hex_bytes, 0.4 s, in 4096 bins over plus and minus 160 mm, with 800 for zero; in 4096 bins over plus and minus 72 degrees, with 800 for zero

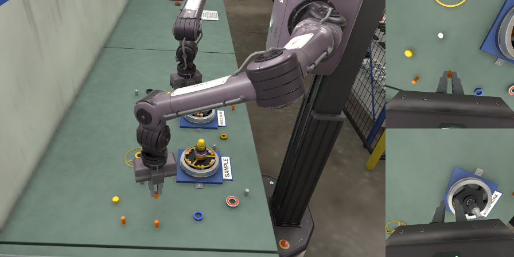R 3 679 1015, 0 100 -1, 90 1 43, 20. L -72 705 590, 0 100 0, 96 0 28, 9. Base. Camera 762, 3 62 78, 100 -5 0

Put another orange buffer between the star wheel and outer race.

B5F62182A8028019C8BBCC3C9D776D8057FE905F04800800800
